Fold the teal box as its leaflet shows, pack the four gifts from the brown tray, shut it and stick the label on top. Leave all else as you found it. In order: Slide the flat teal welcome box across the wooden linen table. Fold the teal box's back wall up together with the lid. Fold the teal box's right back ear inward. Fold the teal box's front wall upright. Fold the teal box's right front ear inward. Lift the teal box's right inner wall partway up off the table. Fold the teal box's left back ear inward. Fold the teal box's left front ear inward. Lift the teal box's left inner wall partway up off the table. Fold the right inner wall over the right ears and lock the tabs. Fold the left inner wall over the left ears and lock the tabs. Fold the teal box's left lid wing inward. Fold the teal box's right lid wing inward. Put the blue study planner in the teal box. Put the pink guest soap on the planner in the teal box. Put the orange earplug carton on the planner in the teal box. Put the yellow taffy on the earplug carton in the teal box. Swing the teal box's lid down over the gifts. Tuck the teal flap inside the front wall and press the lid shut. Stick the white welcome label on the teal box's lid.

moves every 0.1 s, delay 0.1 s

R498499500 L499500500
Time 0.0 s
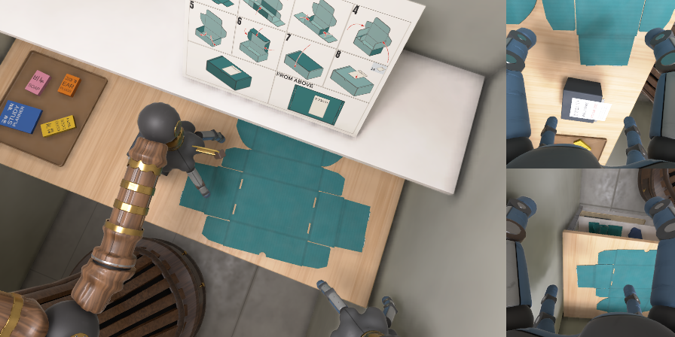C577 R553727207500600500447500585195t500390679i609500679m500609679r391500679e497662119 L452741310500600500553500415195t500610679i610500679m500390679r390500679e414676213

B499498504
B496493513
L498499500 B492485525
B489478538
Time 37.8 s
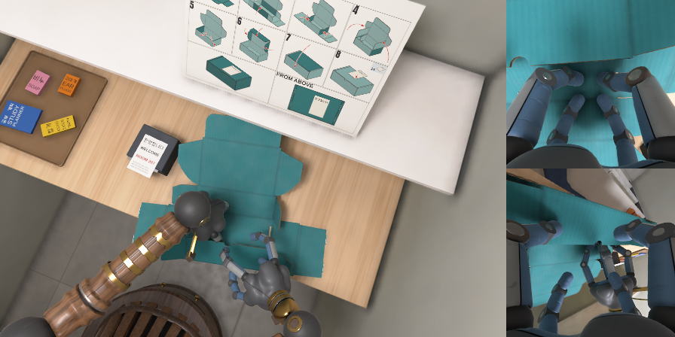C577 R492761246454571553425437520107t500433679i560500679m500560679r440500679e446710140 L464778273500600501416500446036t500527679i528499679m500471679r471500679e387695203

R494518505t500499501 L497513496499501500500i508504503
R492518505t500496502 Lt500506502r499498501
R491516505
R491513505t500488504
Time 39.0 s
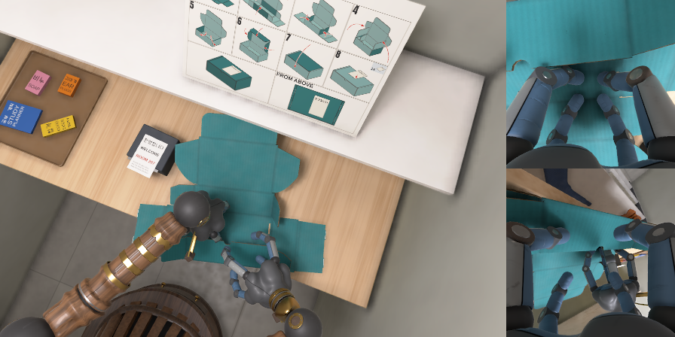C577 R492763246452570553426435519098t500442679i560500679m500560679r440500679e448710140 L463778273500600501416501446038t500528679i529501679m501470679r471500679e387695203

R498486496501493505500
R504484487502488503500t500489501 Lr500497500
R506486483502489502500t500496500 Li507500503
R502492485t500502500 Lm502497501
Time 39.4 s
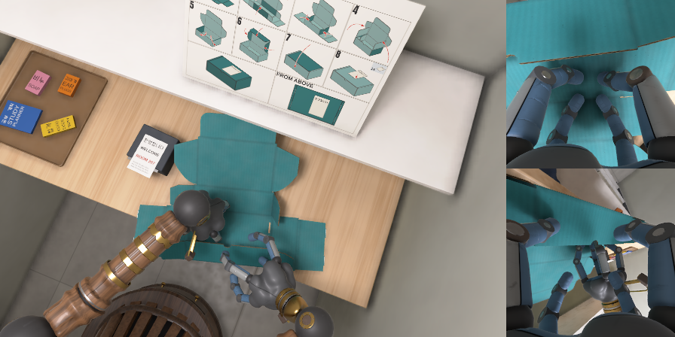C577 R492757243444568548427432510114t500426681i560500679m500560679r440500679e453710141 L464778273500600500416500446038t500529679i530501679m500470679r472498679e387695203

R501497484t500505499 Lt500506502r500499500
R502500478501501501500t500507499 Li507499503
R504501477501503501500t500508499e484499501 Lm502498502r499500501
R505502479501503501500t500508499e486499502 Lt500506503i506499504
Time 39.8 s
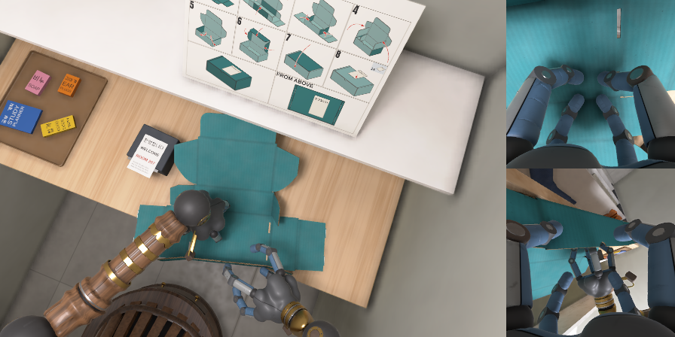C577 R494756235442566548428431509108t500432680i560500679m500560679r440500679e451710140 L464778273500600500415500447039t500529679i530501679m500470679r471499679e387695203

R504502486500502501500t500506499
Rt500504499 Li506498504r499500501
R500500499 Li506498503
Lr500501500
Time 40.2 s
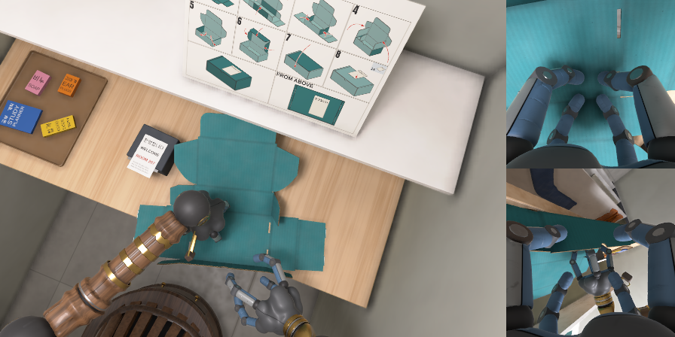C577 R495756231443565550429430510101t500439679i560500679m500560679r440500679e447709141 L464778273500600500415501447039t500529679i529501679m499471679r471499679e387695203

Li507497503m503498501
R504502498500498500500
R512506496501496499500
R522511492502493499500 Li506496503r500502500
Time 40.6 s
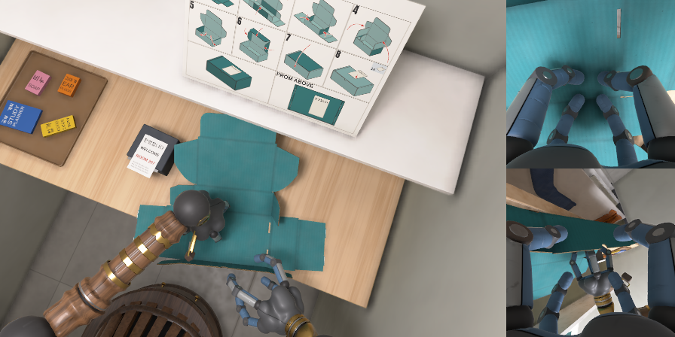C577 R497757230442565549429430509100t500440679i560500679m500560679r440500679e449709140 L464778273500600500415500447039t500529679i529501679m499471679r471499679e387695203

R530515489502490500500
R530514493502489500500 Lt500505502
R523510503501490499500
R513505517500489499500 Lm504499500
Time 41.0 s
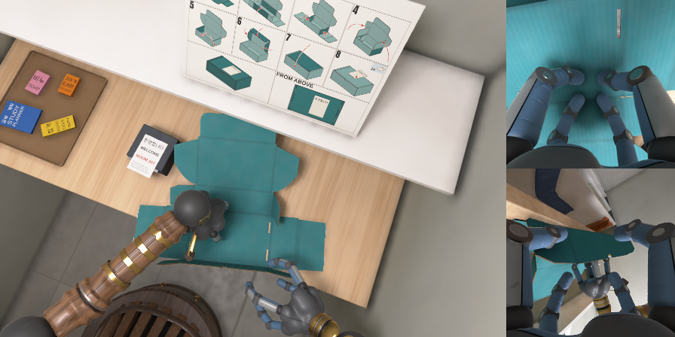C577 R509763227435564542429430496100t500440679i560500679m500560679r440500679e466709140 L464778273500600500415500447039t500529679i529501679m499471679r471500679e387695203

R506501529500486499500 Li507495502m504499501
R499499533500484499500
R491497530500484499500
R482496523500484500500
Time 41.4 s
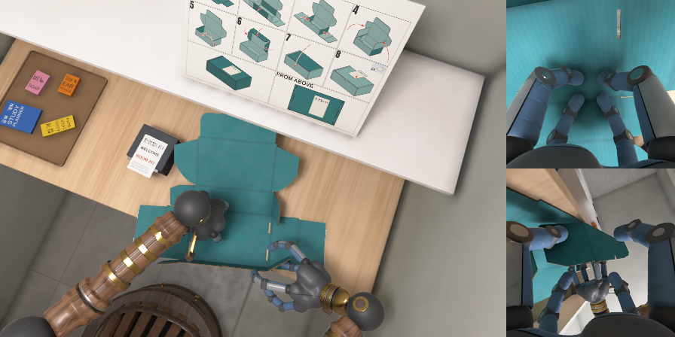C577 R511764237429564529430430483100t500440679i560500679m500560679r440500679e487703145 L464778273500600500415500447038t500529679i529500679m501471679r471500679e387695203

R472496516501484500500e516492516
R464497507501488499500e499500506 Lm502498501
R460500497501493500500
R465502490 Li505497503
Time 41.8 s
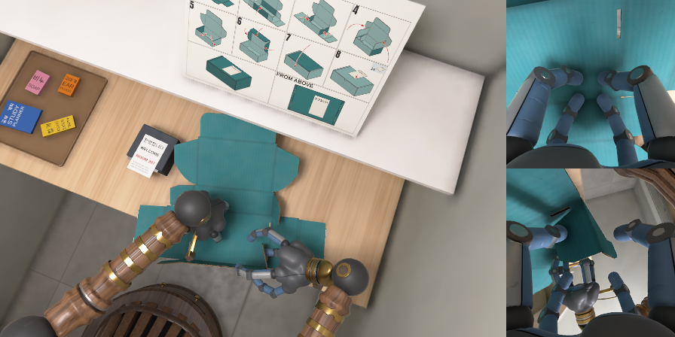C577 R498763243425565511436431466101t500439679i560500679m500560679r440500679e493700151 L464778273500600500415500447038t500529679i530499679m501471679r471500679e387695203

R476503488500499500500
R492501494t500501500 L496513496
R509498505 Lt500504503m501498501
R524496510500502501500 Li504498503
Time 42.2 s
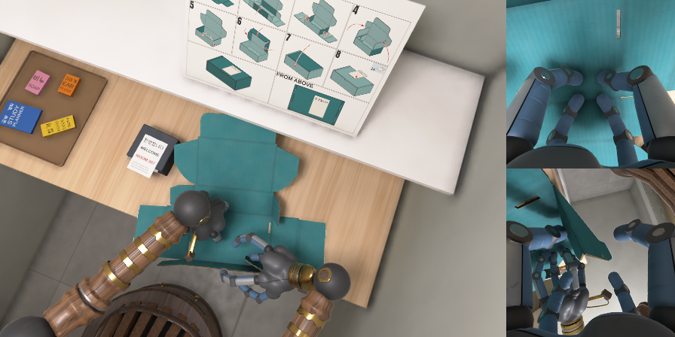C577 R490763240425565510436431465100t500440679i560500679m500560679r440500679e484704148 L464778273500600500415500447038t500529679i530499679m501471679r471500679e387695203

R534495509500504500500
R536496505499508500500 Li504499503m501499501
R534496503497511500500 Lt500505502
R528495504496514500500 Li504500502
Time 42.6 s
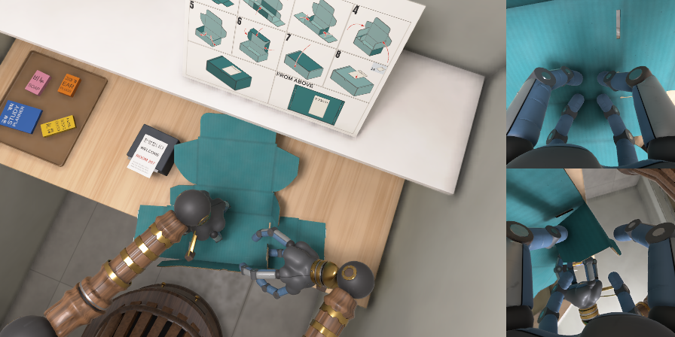C577 R503762244425564514435430470100t500440679i560500679m500560679r440500679e494700152 L464778273500600499415500447038t500528679i530499679m501471679r471500679e387695203

R522494506494516500500 Lm501499501r501500500
R518494508493517500500
R517495510493517500500 Lt500504502
R517497515494517501500 Li504500502r500499500
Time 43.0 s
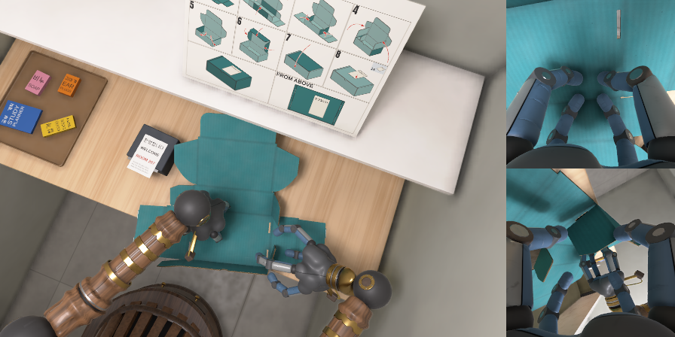C577 R515759247430566527431428495100t500440679i560500679m500560679r440500679e496699151 L464778273500600500415500447038t500529679i529499679m500471679r471501679e387695203

R516499520495516501500
R516501524495517501500 Li504501502
R516501527495517501500 Lt500504501i503501502
R517501528495517501500
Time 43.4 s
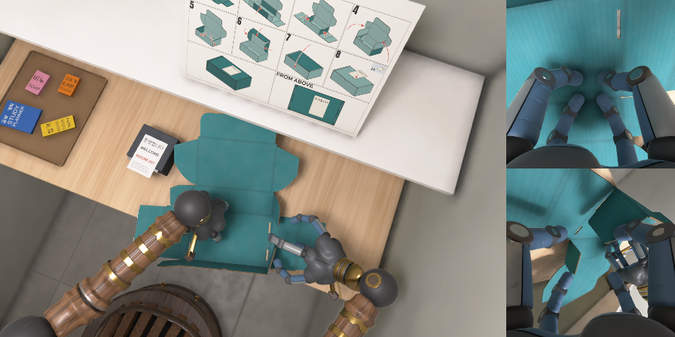C577 R522760257436567538434427518100t500440679i560500679m500560679r440500679e498698153 L464778273500600500415500447038t500529679i529499679m500471679r472500679e387695203

R517501527495518501500 Li503501502
R516501527495518502500 Li503501502m500499501
R515501528496518502500e508494510 Lt500503502
R513503530496518502500e507494510 Lt500502502
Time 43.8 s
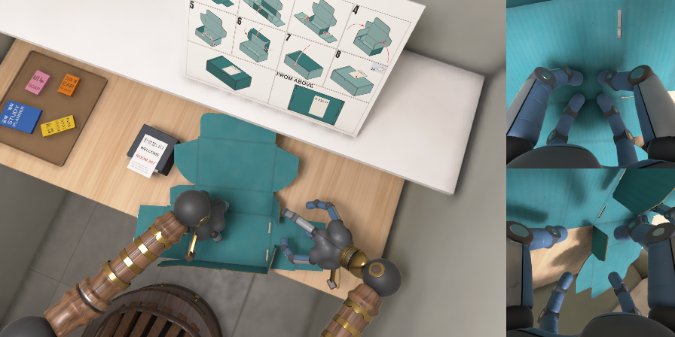C577 R530760270445569547444428540100t500440679i560500679m500560679r440500679e501695158 L464778273501600500415500447038t500529678i529499679m500472679r471500679e387695203

R511504530496518502500 Lr500499501
R509504528496516501500 Li503502502
R507503522497513501500
R504502513498508501500 Lr499499501
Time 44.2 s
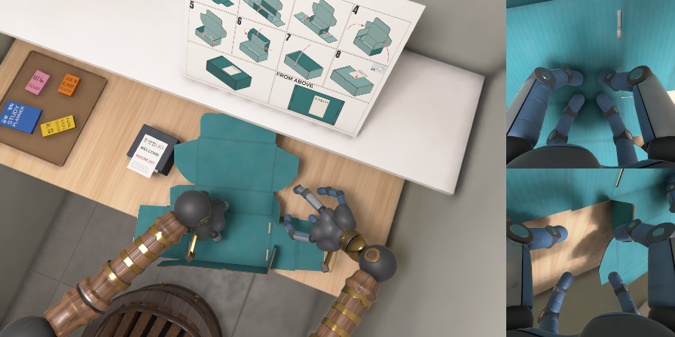C577 R536762283455571555459429557100t500440679i560500679m500560679r440500679e503693163 L464778272500600500415500447038t500529679i529499679m500471679r472500679e387695203

R501500505 Lm500499501
hold
hold
R498501499 Li503503502
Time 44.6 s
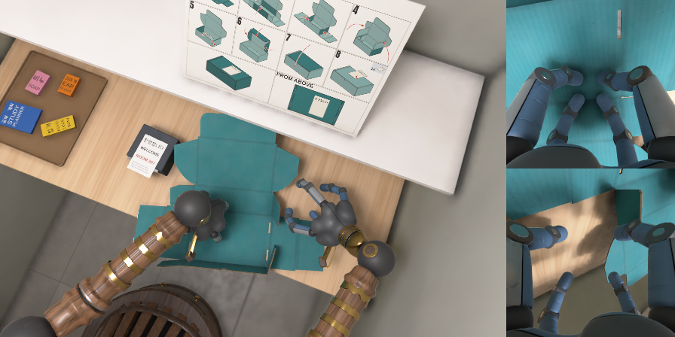C577 R537762285457571556462430560100t500440679i560500679m500560679r440500679e503692165 L464778272500600500415500447038t500529679i529499679m500471679r472500679e387695203

R498507498 L495512496t500502501
R498513496 L495510496
R498514497 L495508497
R499512496 L495507497m500499500
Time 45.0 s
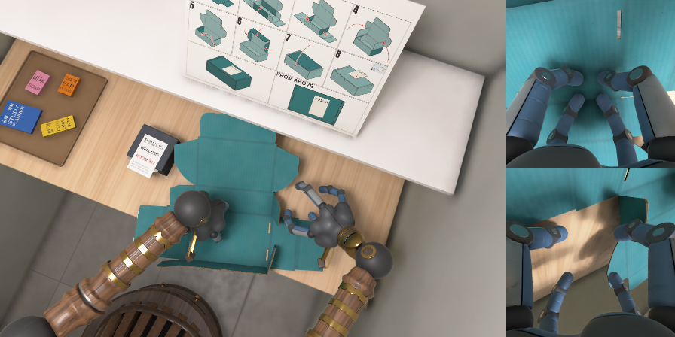C577 R536766284457571556462430560100t500440679i560500679m500560679r440500679e503692165 L464778272500600500415500447038t500529679i529499679m500471679r472500679e387695203

R499506492 L496507496r498499500
R498501486 Li503504501
R497500482t500498501 L496506495
R497500481t500497501 L496506494
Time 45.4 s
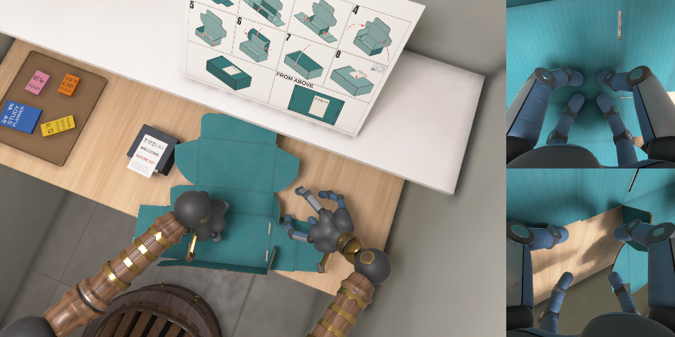C577 R536769280458571556462430560098t500442678i560500679m500560679r440500679e502694163 L464778272500600500415500447038t500529679i529499679m500471679r471499679e386696202

R498500480 L496506494r499500501
R497500480500500500500 L496506494i502503502r499501501
R497500480t500496500 L497506495
R496500480 L497506495
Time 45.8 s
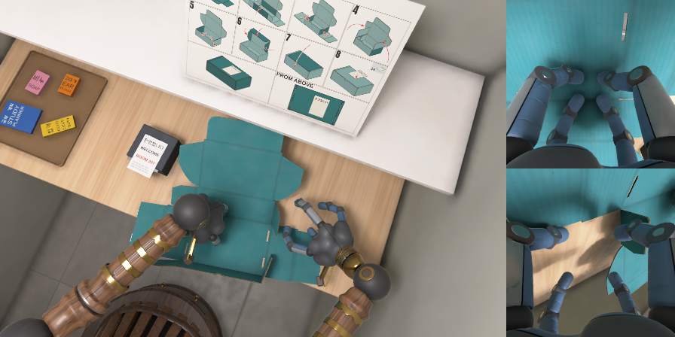C577 R536769272458571557462430560098t500442679i560500679m500560679r440500679e497698157 L463778270500600500415500447039t500529679i530502679m500471679r471499679e386696201

R496500482t500496500 Li502500501m500501500r500502500
R497499486t500495501 L497507497t500501501i502498501
R498492493 L497508498
R499484497 L497510499i501496502
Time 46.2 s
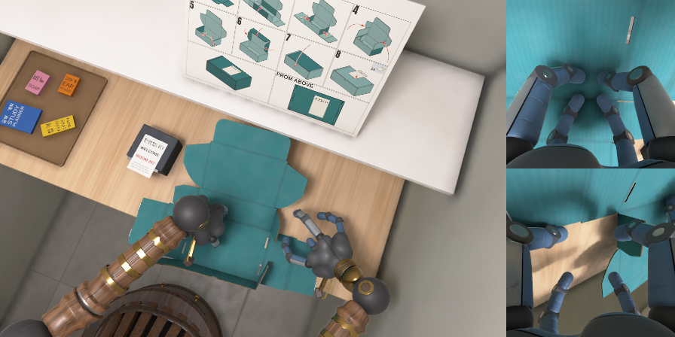C577 R535768265458571557462430560100t500440679i560500679m500560679r440500679e492701152 L463778269500600500415500447038t500529679i530504679m500471679r471500679e385696201

R499482494500501500500 L497512499
R499486485500503500500t500499500 L497513499i501495501m499500500
R497493471499506501500t500502500 L497514499i501494501r500501501
R497499458499509501500 Li501493501
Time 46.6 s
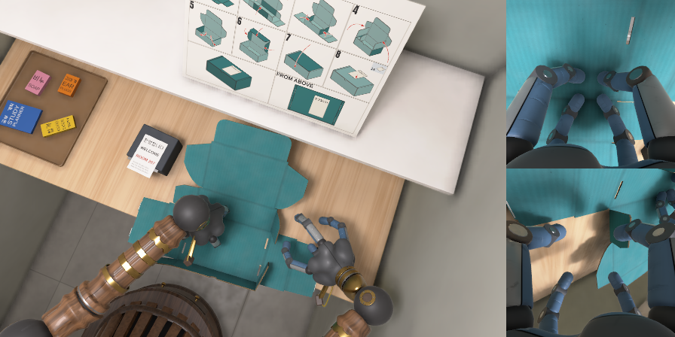C577 R535762260460571558464430561103t500437679i560500679m500560679r440500679e488702149 L463778269500600499415499447038t500529679i530504679m500471679r471500679e386696201

R496502451500510501500t500503499 Li501492501
R496502448500510501500
R496502448499511501500t500501500
R496502451499510501500
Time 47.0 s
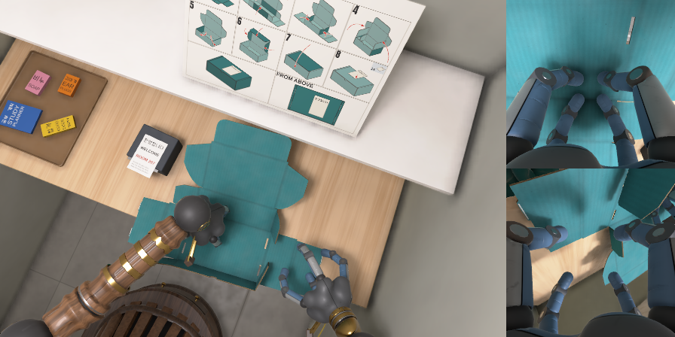C577 R534762241468571563473429565100t500440679i560500679m500560679r440500679e469708141 L463778269499600500415499447038t500529679i528499679m501472678r471500679e386696201

R497502462499507501500
R498502475500505501500
R499501488 Lm498499501
hold
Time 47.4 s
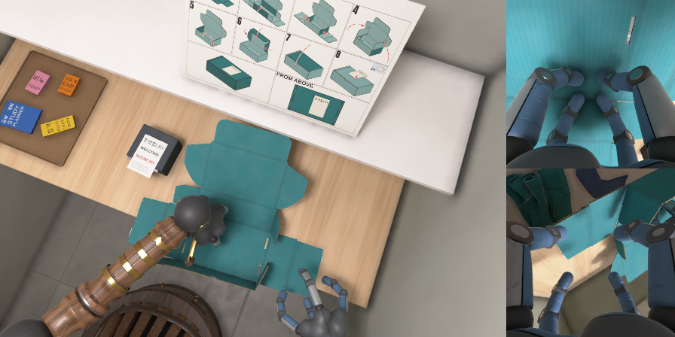C577 R534763225475571566482429568100t500440679i560500679m500560679r440500679e455710138 L463778269499600500415499447038t500529679i528499679m501472678r471500679e386696202

R500500500 Lr499501501
R499500500499500500500 Li502497502
Lt500501500
hold
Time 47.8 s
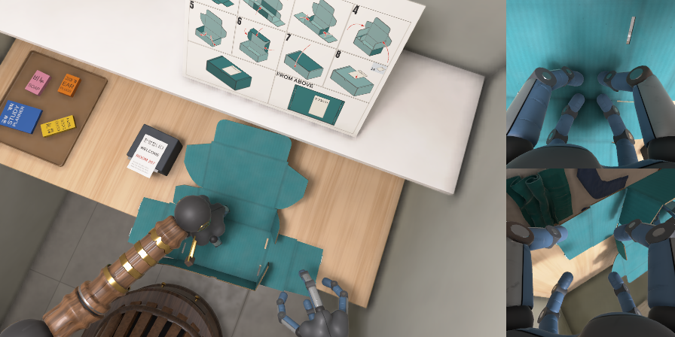C577 R534763223475571566483430569100t500440679i560500679m500560679r440500679e455710138 L463778269499600500415499447037t500529679i528499679m500472678r471500679e386696202

hold
Li503497502m498498502
hold
R500499501 Lt500500501m498497502r499500501
Li503497502
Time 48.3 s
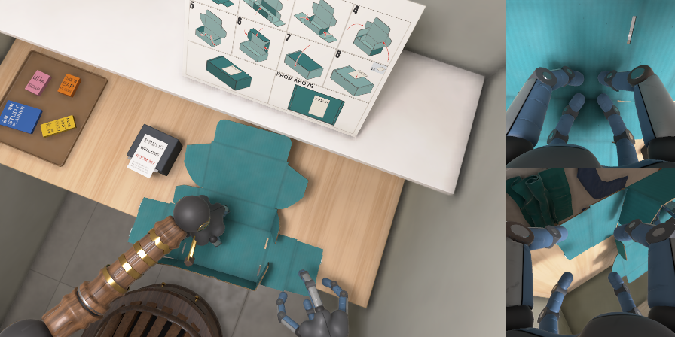C577 R534763224475571566483430569100t500440679i560500679m500560679r440500679e455710138 L464778269500600500415500447038t500530679i528500679m500473679r471501679e386696201

Lt500499501m498496501r499499501
Li504498502
hold
R499505500
R499513498500499500500 Lm498496502
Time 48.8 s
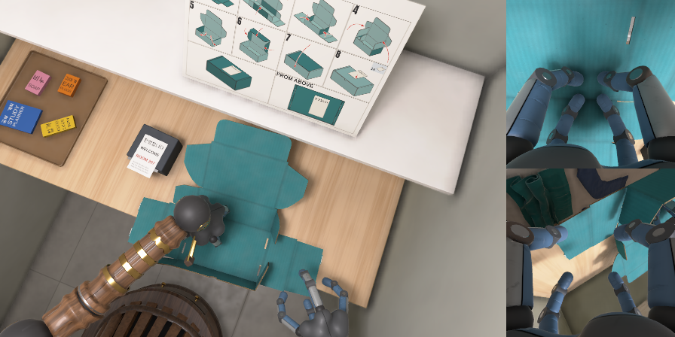C577 R534763224475571566483430569100t500440679i560500679m500560679r440500679e455710138 L463778269499600500415499447038t500529679i528499679m500472679r471500679e386696202

R499522496 Li504499502
R499529496500499500500
R499526503500499500500 Li504500502
R498514515 Li505500502
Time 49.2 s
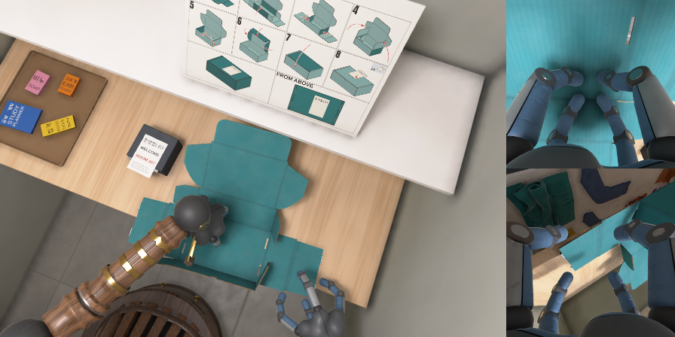C577 R534774223473571566482429569100t500440679i560500679m500560679r440500679e456710138 L463778269499600500415499447038t500529679i528499679m500472679r471500679e386696202

R498501521
R498489518
R499476511500500500500
R497461505501499500500 Li505501502
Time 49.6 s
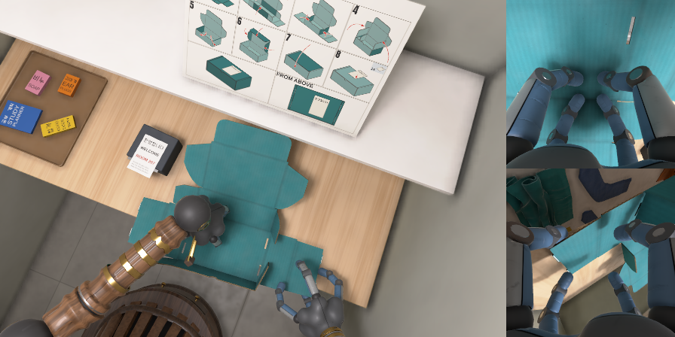C577 R533773230473571565482430569100t500440679i560500679m500560679r440500679e459709139 L463778269499600500415499447038t500529679i528499679m500472679r471500679e386696202

R493453504502499500500
R486451505502498501500
R479455506502494501500t500501499
R473463507502488501500 Lt500499500
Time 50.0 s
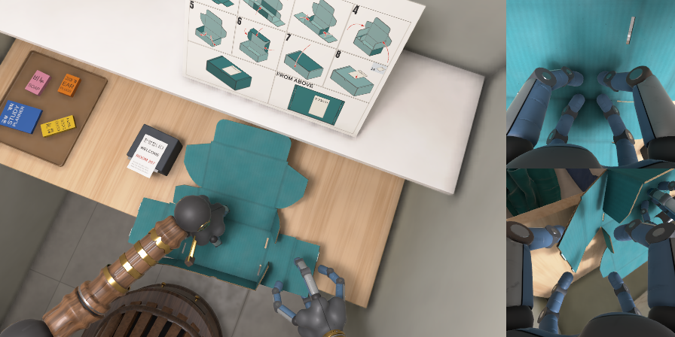C577 R530755232472570566481429567101t500440679i560500679m500560679r440500679e457709138 L463778269499600500415499447038t500529679i528499679m500472679r471500679e386696202

R468469509502485501500 Lt500499500i506502502r499499501
R464471510502487502500 Lt500499500m498495502
R458475512502491502500t500502500 Lt500499500
R453481514e475501501 Lt500499500
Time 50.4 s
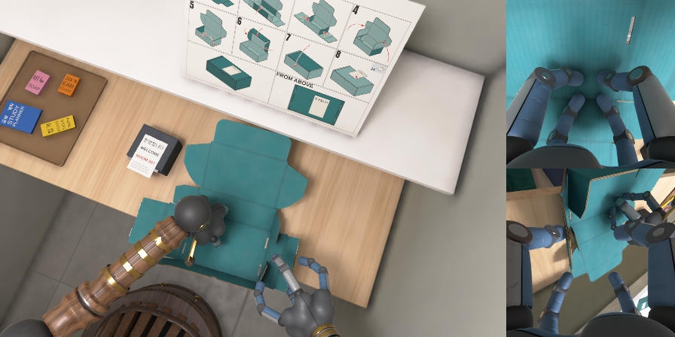C577 R517741235460568562470427561101t500439679i560500679m500560679r440500679e456709139 L463778269499600500415499447038t500529679i529499679m500472678r471500679e386696201

R451488515502499501500t500502500e466500501 Li505502502m498495503
R451496516502500502500t500502500e464498499
R457502514502500502500t500502500 Li505503502
R469505510
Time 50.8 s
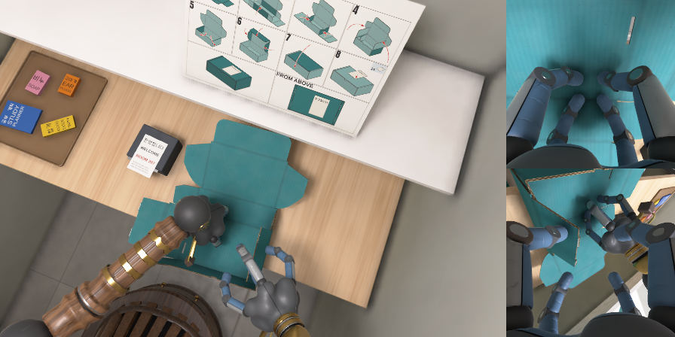C577 R496735241457566562469425559100t500440679i560500679m500560679r440500679e443709139 L463778269499600500415499447038t500529679i529499679m500472679r471500679e386696201

R486503505500500500500
R506500499498501500500
R525498493497502499500 Li505502503
R539497489496503497500 Li504502503
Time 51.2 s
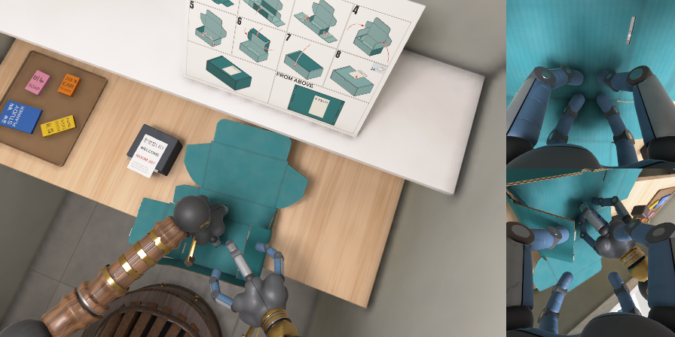C577 R491736243458567561470426560098t500442679i560500679m500560679r440500679e438709138 L463778269500600500415500447037t500529679i529500679m500472679r471500679e386696201

R544498487496503497500t500499500 Lm498494503
R543500486t500498500
R538500486 Lt500499500
R532497487
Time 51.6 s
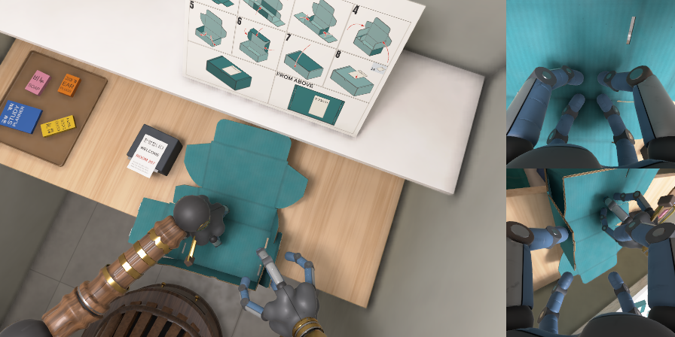C577 R510736237462571560469429564099t500441679i560500679m500560679r440500679e451709139 L463778269500600500415500447037t500529679i529500679m500472679r471500679e386696201

R524493490
R517489493
R510491496 Li504502502m498493503
hold
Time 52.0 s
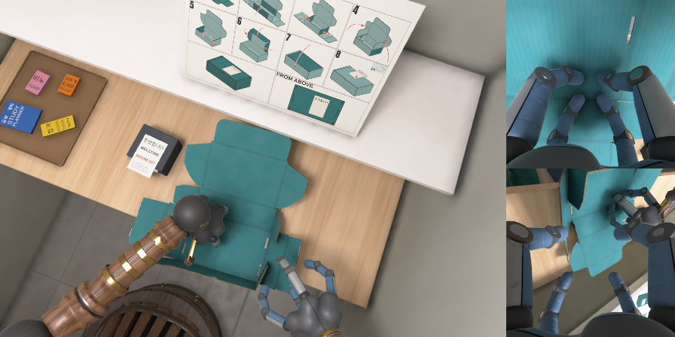C577 R520732233462571560469429564100t500440679i560500679m500560679r440500679e460709139 L463778269500600500415500447037t500529679i529500679m500472679r471500679e386696201

R499499500
Lr498498501
hold
R496500502497499499500t500505500i495500500m500495500r506500500 L496509499t500505500i510502502m498486502r492498501
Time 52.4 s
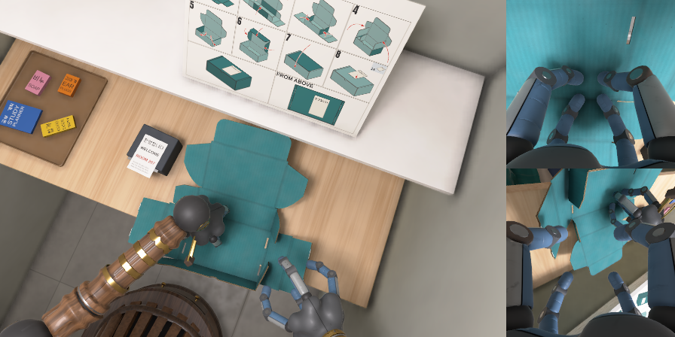C577 R520732233462571560469430564100t500440679i560500679m500560679r440500679e461709140 L463778269500600500415500447037t500529679i529500679m500472679r471500679e386696201

R490501506494498497500t500511500i489500500m500489500r511500500 L495501499500502500500t500512500i517502502m498479502r485498501
R483502511490497494500t500512500i488500500m500488500r512500500 L491490499500503498500t500521500i526502501m498471501r477499501
R477503514487496492500t500512500i488500500m500488500r512500500 L487478499499503494500t500521500i530501500m499468500r474500500
R473502515485496491500t500512500i488500500m500488500r512500500 L482477500497503489500t500517500i518499498m501482498r482501499
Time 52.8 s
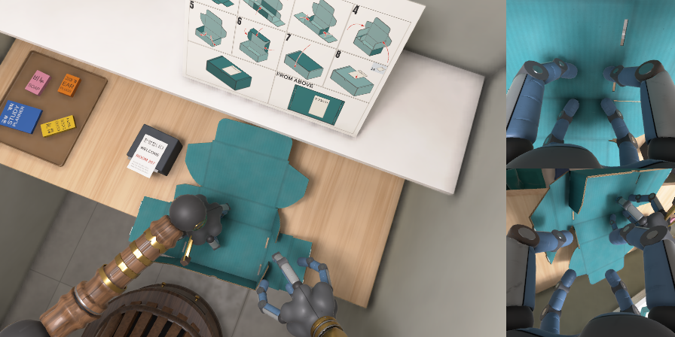C577 R516734236465579550463439570078t500452679i550500679m500549679r451500679e461709140 L462775269502600499414501449075t500545679i548502680m498450680r455499680e384697200

R473502515485495491500t500512500i488500500m500488500r512500500 L477486500496502485500t500512500m502493499r489501499
R474505516485495491500t500511500i488500500m500488500r512500500 L474493501495501483500i501499500m502501500
R475508516485496492500t500502499i496500499m500496499r505500499 L474495501494500482500t500503500m501503500
R475514516486498491500t500510496i485500494m500485494r516500494 L475496502494500482500i499499500
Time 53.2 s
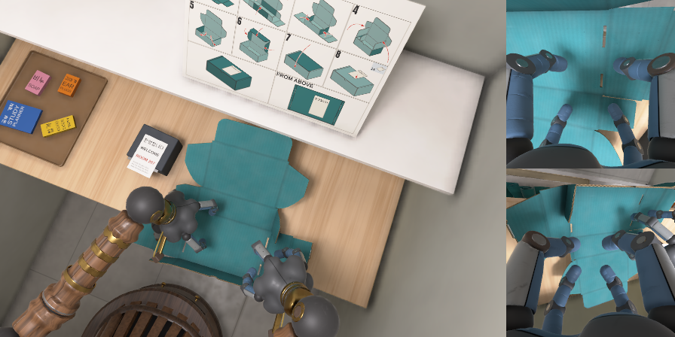C577 R505736242474592528451462579050t500466679i536500679m500536679r464500679e464708144 L453769269524597493415518451102t500560679i561501679m500438679r440499679e370703196

R475521515487500490500t500502500i496500500m500497500r503500500e509498510 L475497502495500482500
R475529515487502489500t500506498i492500497m500492497r509500497 L474496502495500482500
R476535514488504487500t500496502i505500503m500505503r496500503 L473496501494500482500
R478538512491504489500t500501500i497500499m500497499r503500499 L474496501494500482500
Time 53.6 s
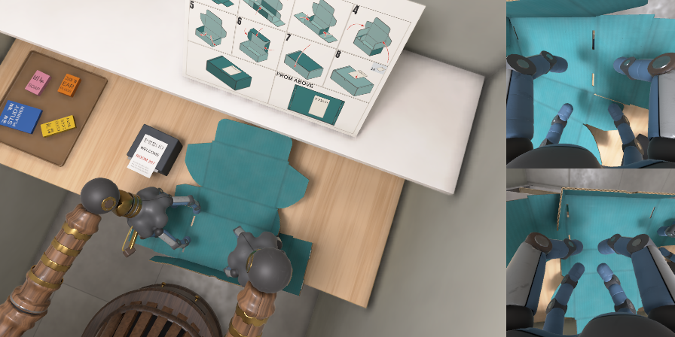C577 R496745248487599510448484584040t500470677i529500677m500529677r472500677e468708149 L444767270546588487421534449100t500560679i560500679m500440679r440500679e355707191

R484538509494503492500t500508497i488500495m500489495r512500495 L475496501495500482500
R491536505497501495500t500500501i500500501m500500501r501500500 L478497503495498483500
R497534501499500498500t500503499i496500499m500496499r504500498 L483499506495495485500
R499534499t500494503i509500504m500509504r489500504 L492501511497491489500
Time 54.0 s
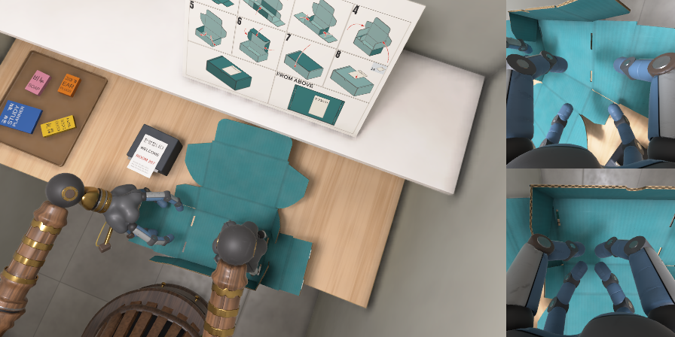C577 R490762252500600500450500587029t500474676i522500674m500523674r479500674e467707151 L435765271567572482432549445100t500560679i560500679m500440679r440500679e346709188

R500534499m500506503 L502503516498486495500
R499531498 L509504520498483498500
R499525498 L512505521499482499500
R499516499r499500501 L513505520499481500500
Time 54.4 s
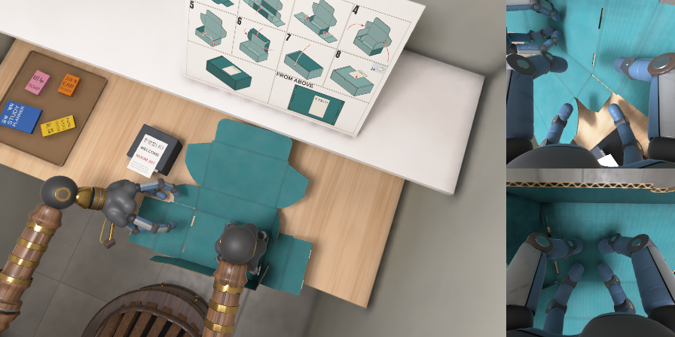C577 R490776252500600499450501587042t500469679i530500678m500531679r469500678e466708151 L435766278576564493450553432100t500560679i560500679m500440679r440500679e343709186

Ri501500501 L513505520499481501500
R500510499t500499501m500502501 L512505520499483501500
L511505518500485500500
L513504510500490500500
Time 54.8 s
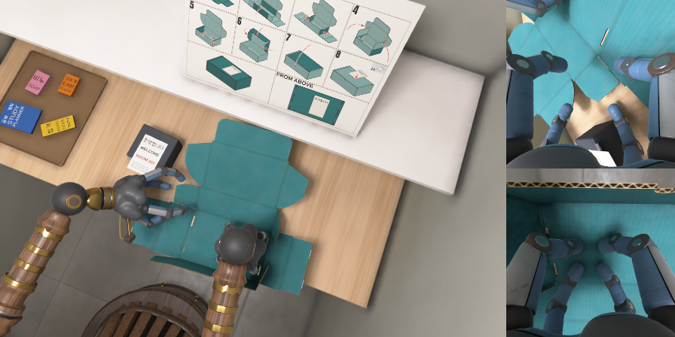C577 R490778252500600500450501587042t500469678i531500678m500530678r469500678e466707151 L440768289575564514472551419100t500560679i560500679m500440679r440500679e343709186

Ri502500502m499503502r498500502 L517502499
L519499491
Rt500498502m499504502 L517496486501503501500
L511491480502508501500
